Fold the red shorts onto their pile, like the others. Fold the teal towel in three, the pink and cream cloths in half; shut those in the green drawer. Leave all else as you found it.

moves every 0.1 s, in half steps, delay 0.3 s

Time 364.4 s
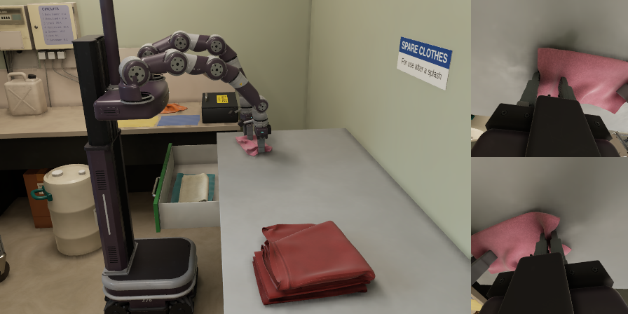C523 R528680706504599511510511401010e477578679 L515682748505599485530484406033e476565752

L499506493498502499500
L497504496498502499492
hold
L496504498500500500492
hold
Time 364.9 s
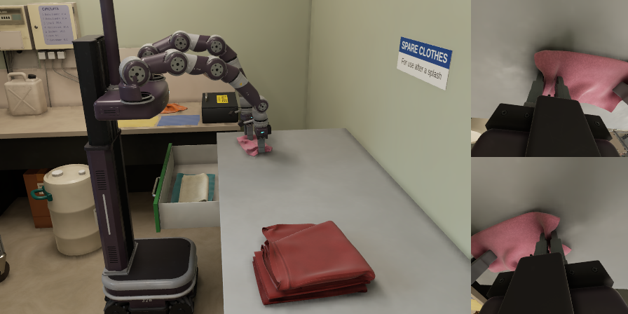C523 R528680705504599511510511401010e477578679 L516682747506599484529483406019e476566752

L496506498500500500494
L496504498499500502493
R499492497 L498496499501500503495
R499484497 L498486499502500501495
R497476496501498503500 L498472499503502499500
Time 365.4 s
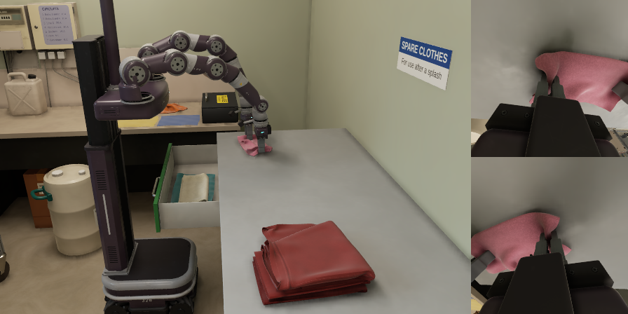C523 R528680706504599511510511401010e477578679 L516682747505598483529482406009e476566753

R495470496503498504500 L498460499503504499500
R493468492501498503500 L498458499504506502500
R489468490 L496460498504506502500
R484468488497498501500 L491464496504508502500
R478468485 L486466491505510503500
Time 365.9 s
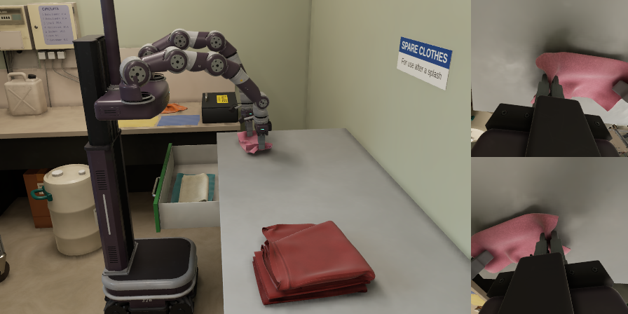C523 R528674705502599512512512401010e477572678 L516674747505599485526484405008e475559752

R470468484497498501500 L484468488505510503500
R465468481496498500500 L482470487504508500500
R466474482 L482478487504506500500
R475482488 L485486491502506501500
R486490493 L491492496
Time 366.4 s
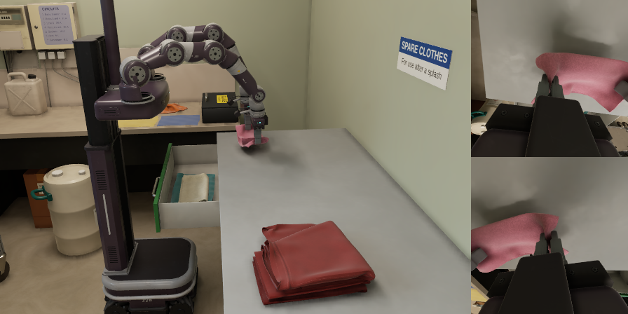C523 R522666701502599510513510401010e475559677 L513666744503599489519488403008e473550749

hold
hold
L498498499
hold
hold
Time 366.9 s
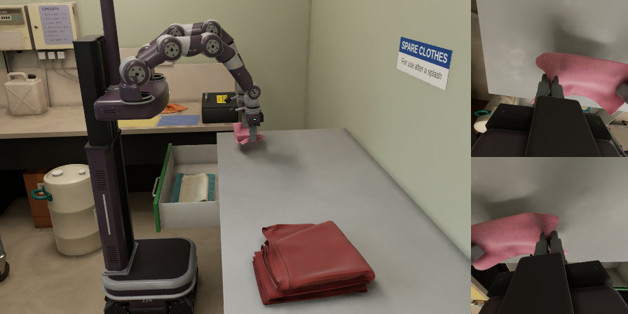C523 R519664700502600509513509401010e474555677 L511664743502599489517489402008e472548748

R487498490498500499500 L489498490504502500500
R472498480496500500500 L477498483
R456498471495502502500 L463498471506504501500
R445498463493502501500 L453500464509506500500
R440500459493502501500 L450500461509506500500
R440500459493504501500 L448498460506506501500
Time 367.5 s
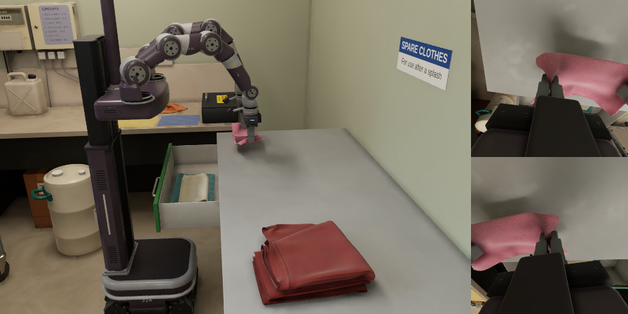C523 R512664695502600507512506401010e472552676 L506664739502600493515493401008e471546744

R443500458493504501500 L450500461506506501500
R443500458493502501500 L449500463508506502500
R443500458495502502500 L448500460
R443502458 L449502458502504501500
R443502458499502502500 L449502458
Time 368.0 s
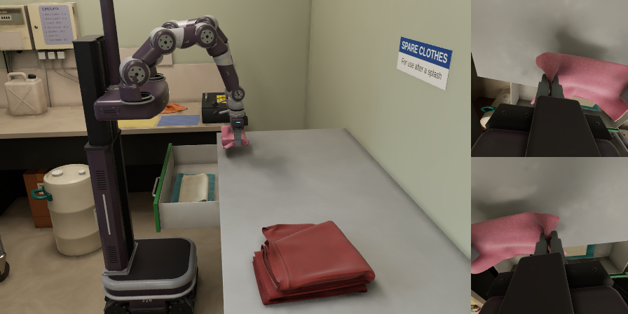C523 R498665685502600502510501401010e468544673 L494664729502600499510499401007e468542734

R443502456499504502500 L449502458499502502500
R443504456 L447504457499504502500
R443506456499502502500 L447506457
R444506458499504502500 L448506460501502503500
R446506459497504501500 L450506461501502503500
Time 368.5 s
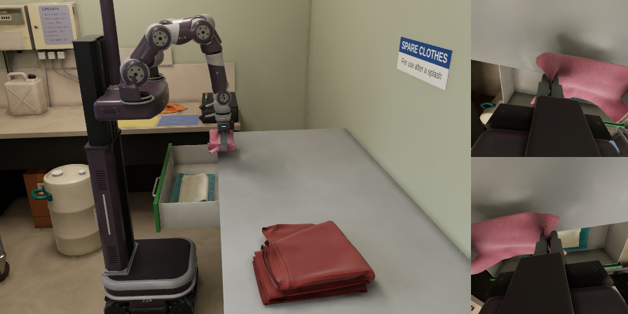C523 R484666673501600501508501400010e466541668 L480665718501600500508500400007e463540723

R444510460 L447510462500504500500
R441514461499502502500 L445514463
R439520460 L443520462
R440526463 L442528464502502501500
R445532467e522540473 L449534467
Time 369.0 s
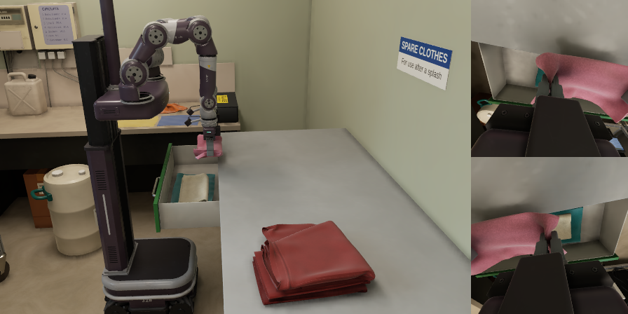C523 R469669662500600500506500400010e466542661 L467668707501600500506500400007e458542711

R455538472498502499500 L458538471
R468544478 L472544480
R478550485 L482552487
R486558491e505534494 L486560493e518562466
R490562493e516570490 L489564495
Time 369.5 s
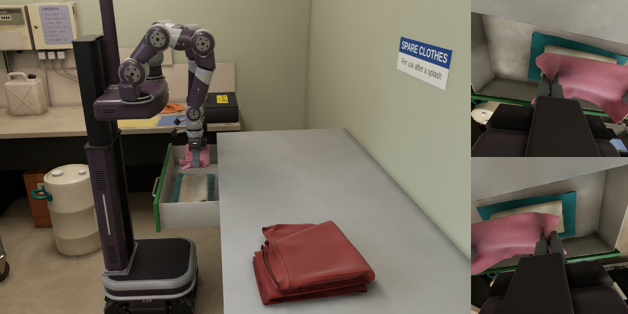C523 R456679653500600500505500400010e470553654 L454678698500600501505501400007e453551699

R493556497 L495558497
R496542498 L498544499
R497520501 L497522501
hold
L498500504
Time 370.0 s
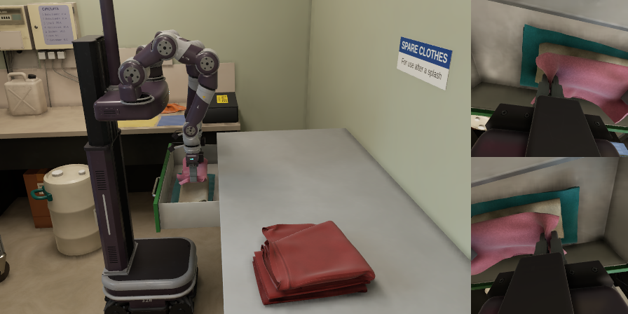C523 R454694651500600500505500400010e473569652 L452694696500600500505500400007e455566693

hold
hold
hold
hold
L498498504
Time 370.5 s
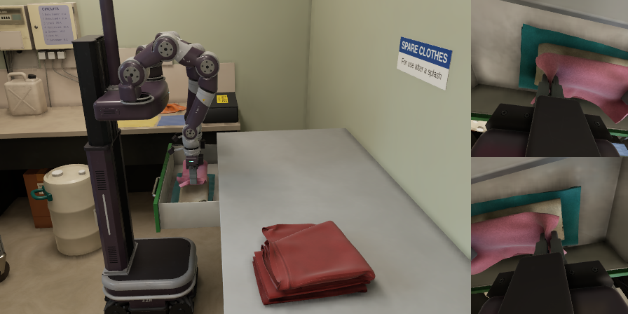C523 R454695651500600500505500400010e473570652 L452694696500600500505500400007e455567693

hold
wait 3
R497506501 L499508502
R497518501 L496518503
R496528500 L495528502
R496534500 L495534502
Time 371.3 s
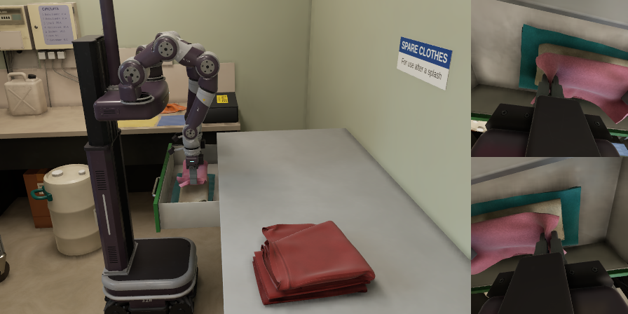C523 R454695651500600500505500400010e473571652 L452695696500600500505500400007e456568694

R491536500 L492538503
R489536499 L488536501
R487528499 L487528500
R489518499 L488520501
R491508500 L493510501
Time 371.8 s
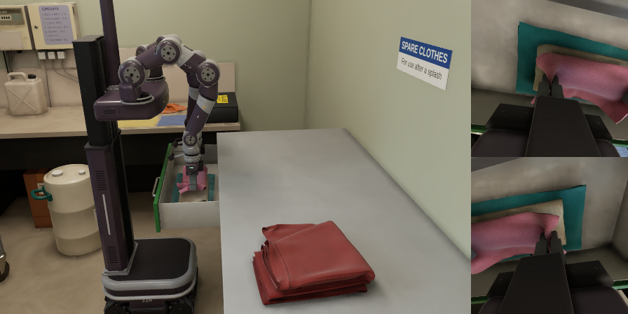C523 R453704651500600500505500400010e473581652 L451703697500600500505500400007e455578693

hold
hold
hold
R501500494500500500540 L498498510500500500540
R500500487 L497496516500500500540
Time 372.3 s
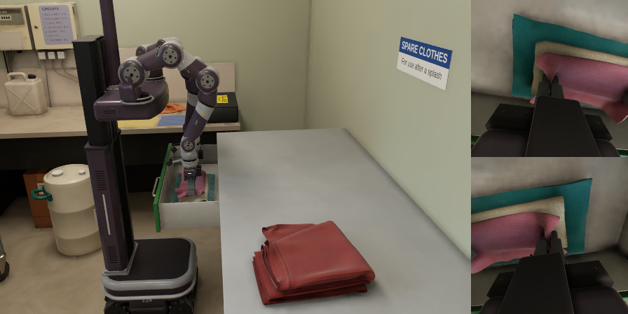C523 R451707651500600500505500400010e473584652 L450707696500600500505500400007e454581692

R499500484 L499494517500500500525
R498500486 L499494515
R500500487 L499494517
R500500487 L497494516
L498496510
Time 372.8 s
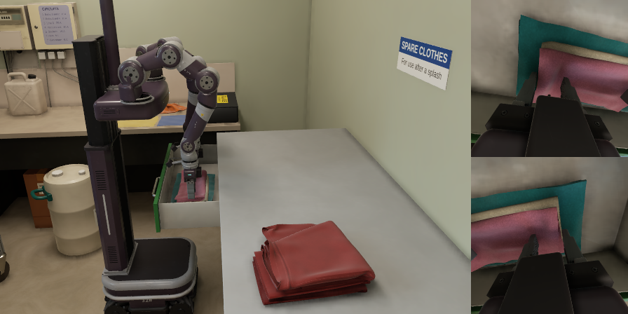C523 R452708648500600500505500400050e473584647 L449706700500600500505500400050e456580694

hold
L499498502
hold
R498498499 L498498504
R499498488 L498498514
R500498476 L497498525
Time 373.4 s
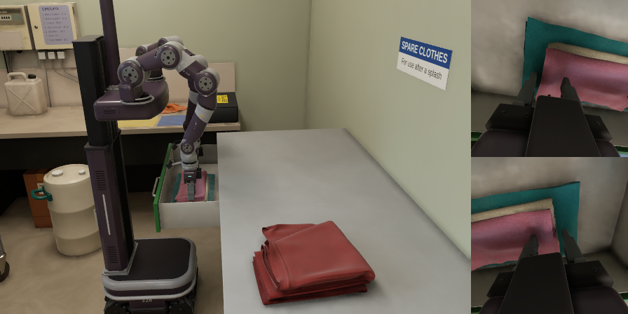C523 R452708646500600500505500400050e473584644 L449706702500600500505500400050e457580695

R501496470 L496494531
R501490470 L498488532
R499474478 L497474525
R500456487 L497462516
R499448493 L498454510
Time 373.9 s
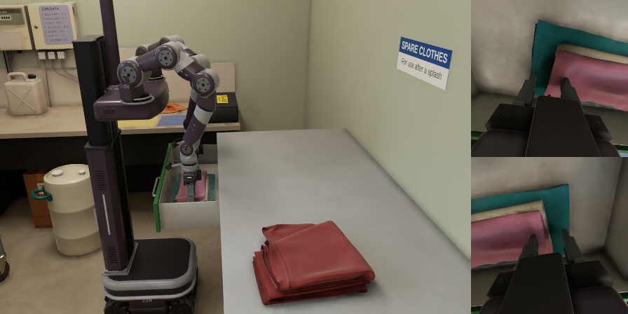C523 R452707640500600500505500400050e472583635 L449705708500600500505500400050e460579700

R497446496500500500500 L498452508
R498448499 L499454506
R500450500 L500456504
R500452500 L501456503
R500452500 L501458503
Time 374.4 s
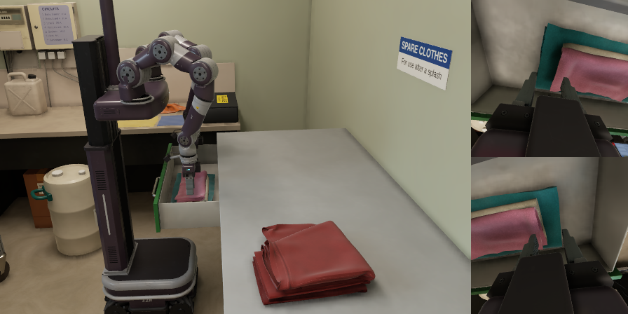C523 R452694637500600500505500400050e471570632 L449693710500600500505500400050e461568702

R502460501 L501466503
R501472503 L499476502
R499484502 L500486500
hold
hold
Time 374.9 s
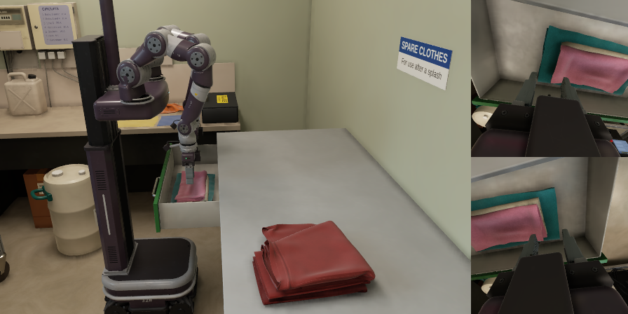C523 R453683637500600500505500400050e469559632 L450683711500600500505500400050e460558704

hold
B497501500
B487504500
B474509501
B462514501
B452517501
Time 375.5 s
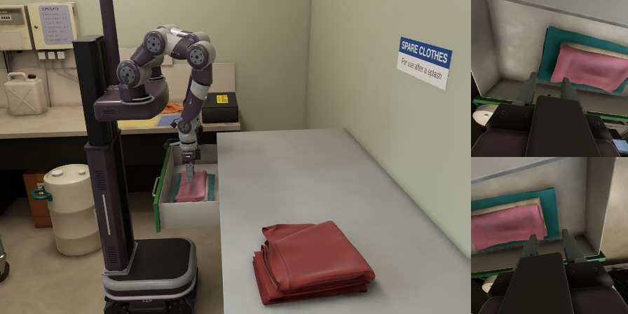C523 R452683637500600500505500400050e467558633 L449683711500600500505500400050e457557704

B445519501
B443520501
B444519501
B448518501
B456515501
